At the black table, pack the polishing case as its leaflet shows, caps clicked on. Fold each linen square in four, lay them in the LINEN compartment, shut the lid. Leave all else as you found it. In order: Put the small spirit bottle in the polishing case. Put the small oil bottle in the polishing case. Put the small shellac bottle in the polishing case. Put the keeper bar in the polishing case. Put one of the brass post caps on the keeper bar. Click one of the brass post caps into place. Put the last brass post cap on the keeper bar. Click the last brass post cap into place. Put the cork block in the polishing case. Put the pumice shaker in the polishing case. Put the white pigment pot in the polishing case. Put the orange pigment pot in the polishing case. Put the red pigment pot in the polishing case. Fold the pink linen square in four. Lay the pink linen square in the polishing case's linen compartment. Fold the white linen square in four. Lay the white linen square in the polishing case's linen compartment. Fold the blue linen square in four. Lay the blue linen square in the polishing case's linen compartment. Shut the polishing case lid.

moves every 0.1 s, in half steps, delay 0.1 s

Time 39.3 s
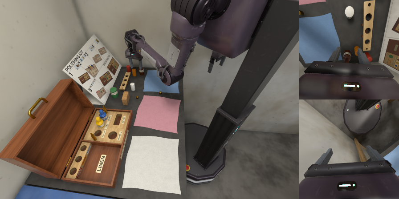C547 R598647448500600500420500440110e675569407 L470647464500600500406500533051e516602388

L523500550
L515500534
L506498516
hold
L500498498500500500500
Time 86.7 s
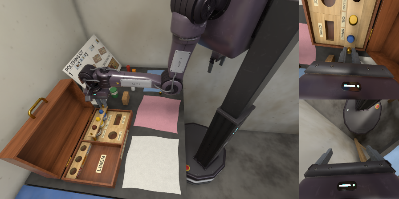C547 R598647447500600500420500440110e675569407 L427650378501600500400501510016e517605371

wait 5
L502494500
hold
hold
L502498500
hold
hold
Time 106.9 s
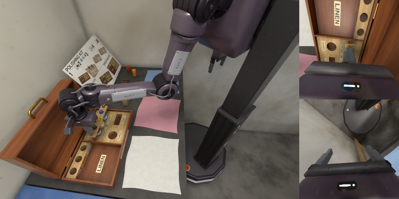C547 R599647448500600500420500440110e675569407 L422646336498600499400499510000e508602362

L500536500
hold
hold
L502528500
L502522500502500498528
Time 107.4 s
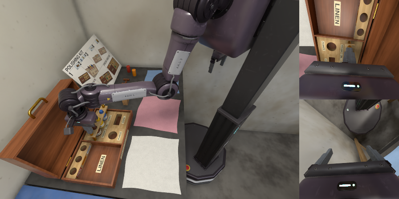C547 R599647448500600500420500440110e675569407 L422646336499600499400499510000e507602362

L502520500
L502518500
hold
hold
hold
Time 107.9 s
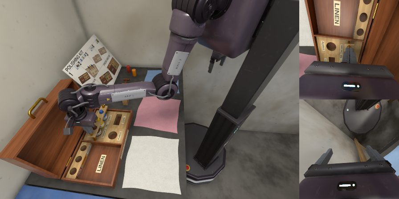C547 R598647447500600500420500440110e675569406 L421646336498600500400498510007e508603362

L518518498
hold
hold
hold
hold
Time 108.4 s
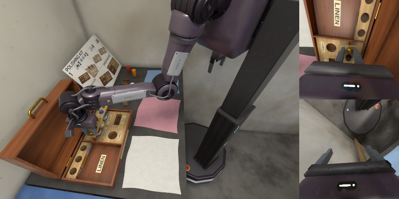C547 R598646447500600500420500440110e675569406 L422648336499600500400499509028e508603362

hold
hold
hold
L502502500
L502504500
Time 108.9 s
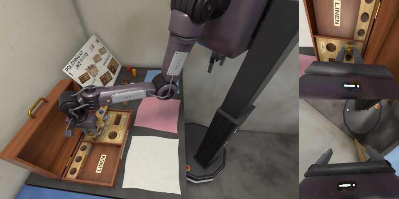C547 R598646447500600500420500440110e675569407 L422648336500600500400500510028e508603362

L500504502
L500504502498500500500
L502502500
hold
hold
hold
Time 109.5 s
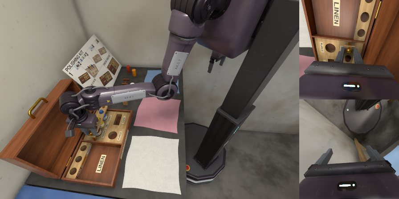C547 R598646447500600500420500440110e675569407 L422650336500600499400500510028e508603362

L502498500500500500497
hold
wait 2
L502498500500500500497
hold
L502498500500500500497
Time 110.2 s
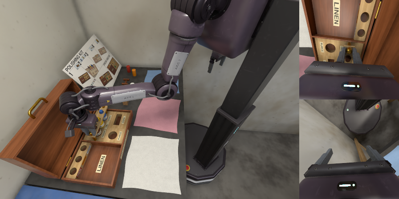C547 R598646447500600500420500440110e675569407 L422650336500600499400500510022e508603362

hold
L504498500500500500497
hold
L502500500500500500497
hold
hold
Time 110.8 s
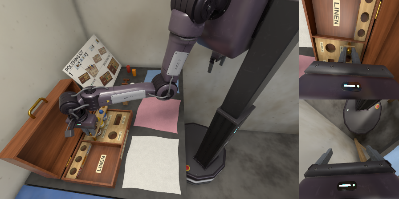C547 R598646447500600500420500440110e675569407 L422650336500600499400500510016e508603362

hold
hold
hold
L502498500
L502496500
hold
L502494500
hold
L502492500
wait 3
